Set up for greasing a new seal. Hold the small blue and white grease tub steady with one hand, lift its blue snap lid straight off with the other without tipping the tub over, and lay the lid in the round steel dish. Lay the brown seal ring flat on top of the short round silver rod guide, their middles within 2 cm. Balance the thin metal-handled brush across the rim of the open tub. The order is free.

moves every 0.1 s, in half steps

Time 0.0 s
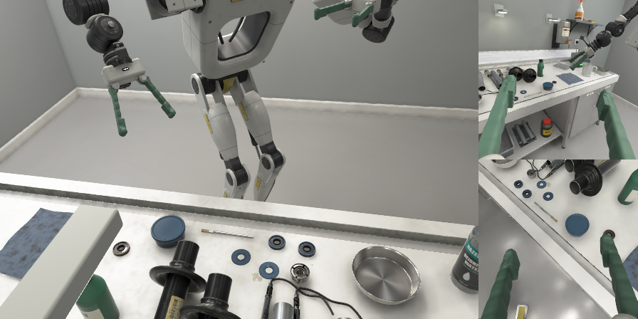C537 R439619447540575447423496436124e377500523 L570581525424507436436504577124e644623630

hold
R500504500 L500506500
R500516500e492522504 L501516498e506508505
R500532500502500501500e490542509 L501530498502500501500e513520506
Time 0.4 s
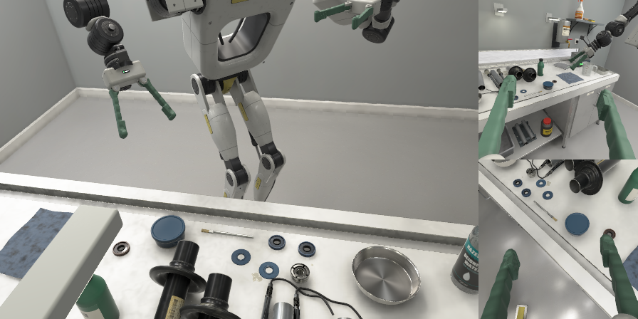C537 R439622447540575447423496436124e377502523 L570584525424507436436504577124e644624630

R500542500e490554512 L500542500e513532506
R498550499e492556504 L500548500e509538508
R497562500504500501500e497554487 L500552500e505542509
R497562500506500502500e507544482 L500548500e505540507
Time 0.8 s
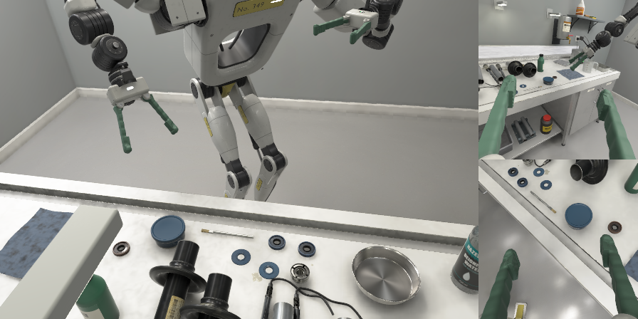C537 R439634447539577449423497436124e375514523 L570595525424507436436503577124e646632632

R499558502503500503500e508538484 L500544500e505540504
R497552503503500503500e509536486 L500542500e504538501
R499550504503500503500e509536486 L500540500e504536501
R499548502503500503500e510534488 L500538500e506534502
